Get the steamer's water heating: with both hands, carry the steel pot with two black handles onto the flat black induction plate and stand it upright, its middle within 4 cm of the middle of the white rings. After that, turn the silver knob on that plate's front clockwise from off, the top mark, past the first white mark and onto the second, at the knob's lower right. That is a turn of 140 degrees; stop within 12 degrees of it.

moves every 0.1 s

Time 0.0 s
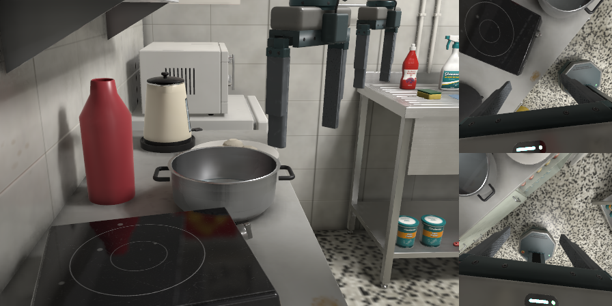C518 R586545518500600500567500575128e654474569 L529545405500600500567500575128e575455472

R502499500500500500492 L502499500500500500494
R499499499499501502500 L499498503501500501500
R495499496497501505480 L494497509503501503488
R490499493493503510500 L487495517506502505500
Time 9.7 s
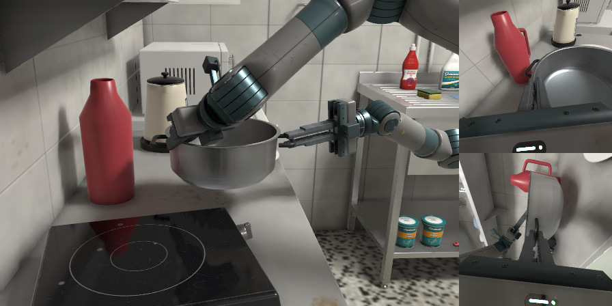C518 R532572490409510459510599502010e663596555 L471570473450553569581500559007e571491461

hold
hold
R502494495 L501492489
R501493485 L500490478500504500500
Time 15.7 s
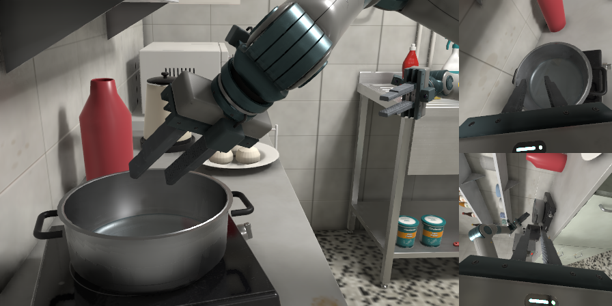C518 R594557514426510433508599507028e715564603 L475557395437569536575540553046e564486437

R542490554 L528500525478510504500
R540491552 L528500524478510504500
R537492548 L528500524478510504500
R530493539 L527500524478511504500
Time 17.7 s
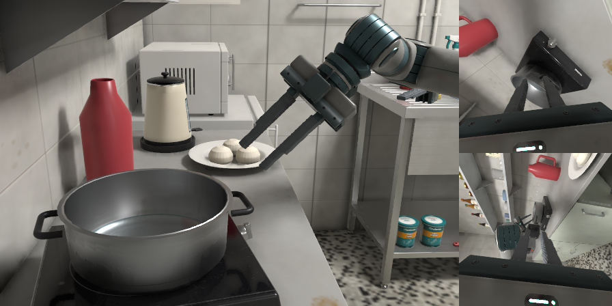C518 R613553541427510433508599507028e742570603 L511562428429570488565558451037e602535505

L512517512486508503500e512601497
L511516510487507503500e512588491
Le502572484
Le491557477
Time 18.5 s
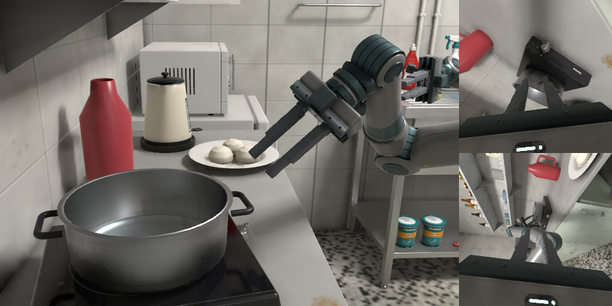C518 R613552541427510433508599507028e742570603 L514566432426565483559551438037e599580493

Le481538463
L502505500497502501500
L505514504490506502500
L508524507484509503497
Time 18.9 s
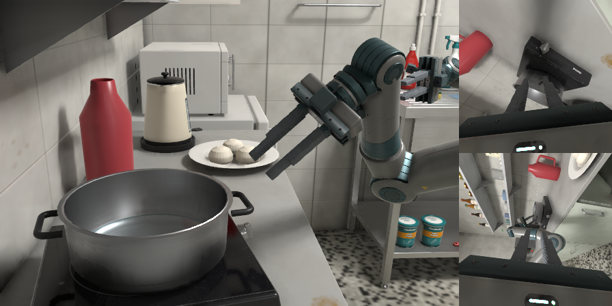C518 R613552541427510433508599507028e742570603 L515568432425564482558549435037e596592483

L509529508480510504500
L508532506479510505500
L506533505478511505500e546558471
L505534504478511505500e541561454
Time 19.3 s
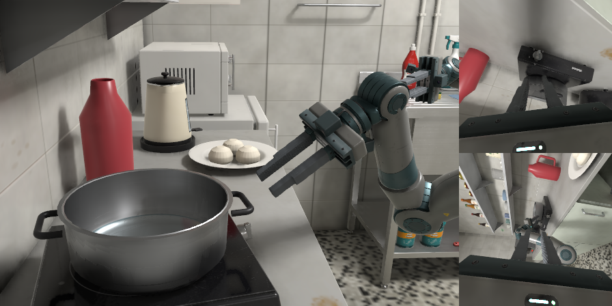C518 R613552541427510433508599507028e742570603 L517578435420556477547534418034e611610478

L505534504478511504500e539559446
L505533504478510504500e540552447
L504532504479510504500
L504528504482509504500
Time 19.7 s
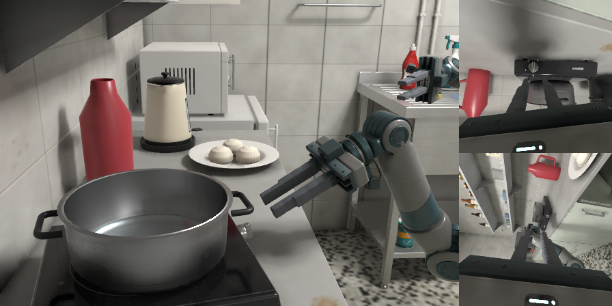C518 R613552541427510433508599507028e742570603 L519590437415545473536512407034e624628461

L503522503486508503500
L502515502490506502500
L501508500
hold
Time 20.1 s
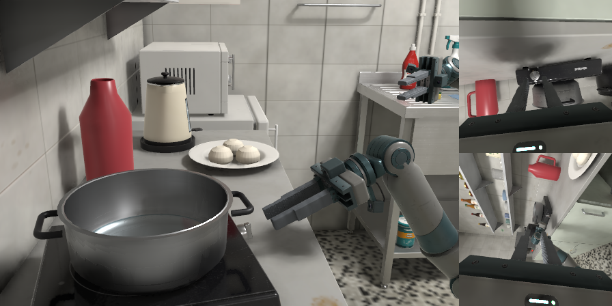C518 R613552541427510433508599507028e742570603 L520596438412539474528500404034e633635452

hold
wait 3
R500499498
R498499497 L499500498
hold
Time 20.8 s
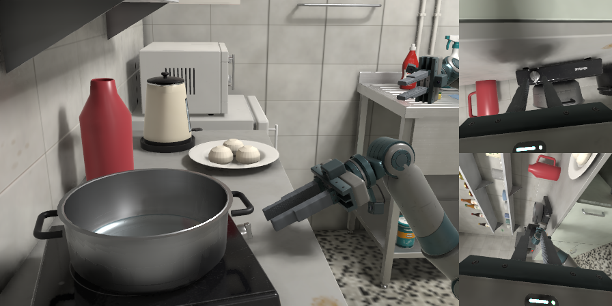C518 R613552541427510433508599507028e742570603 L520596438412539474528499404034e633635452

hold
hold
hold
L493503497500500500495
L486506496501500501494
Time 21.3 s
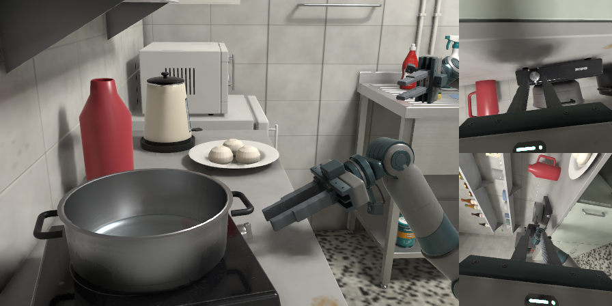C518 R612552541427510433508599507028e741570603 L519596438412539474528499404029e633635451

L480509494
L479510494
L481508494
L483507495
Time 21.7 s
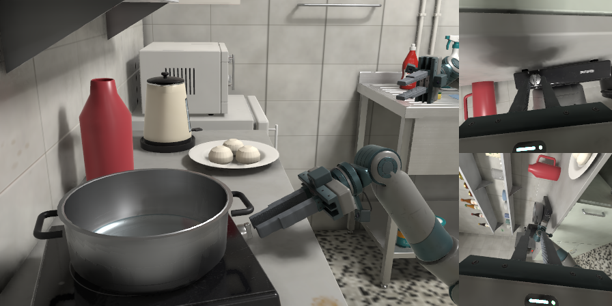C518 R612552540427510433508599507028e741570603 L512600436411539474528500404028e629635448

L489504496
hold
hold
hold
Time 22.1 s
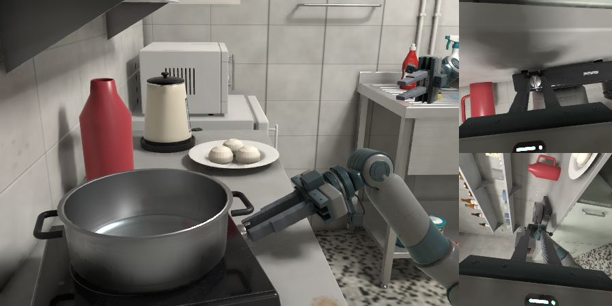C518 R612552540427510433508599507028e741570603 L509601436411539474528500404028e628635447

L501500499500500500472
hold
hold
hold
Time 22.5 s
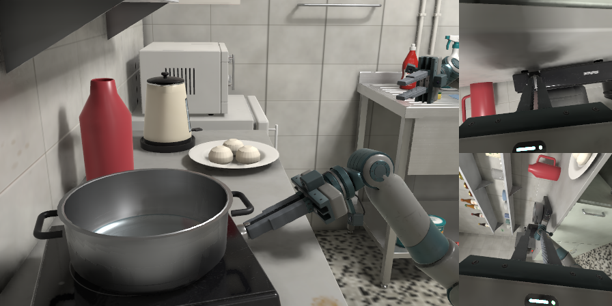C518 R612552541427510433508599507028e741570603 L509601436411539474528500404009e628635447

L500499498495502498500
L500499498485506496500
L500499498471512492500
L500499498459519488500
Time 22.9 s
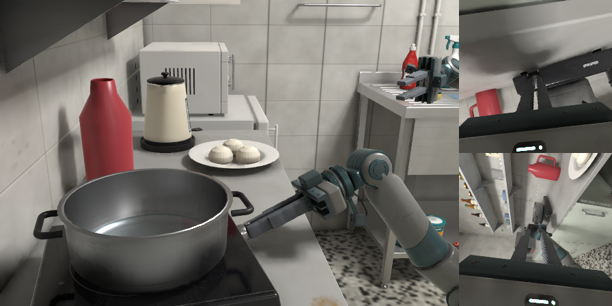C518 R612552541427510433508599507028e741570603 L509601436412539473520479404009e626636443

L500499499449523485500
R501499498 L500499499443526484500
L500499499440527483500
L500499499440529483500e464493429
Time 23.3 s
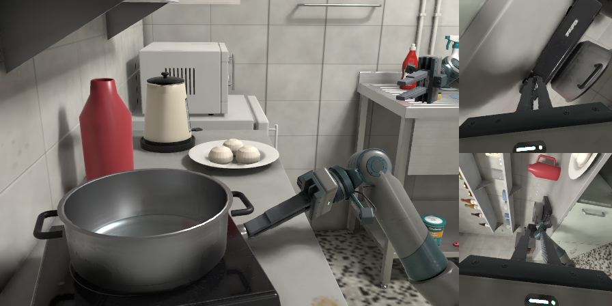C518 R612552540427510433508599507028e741570603 L509601436412538473487424436010e618638424

L500499499439528482500
L500499499439528482500
L500499499439528482500
L500499499439528482500
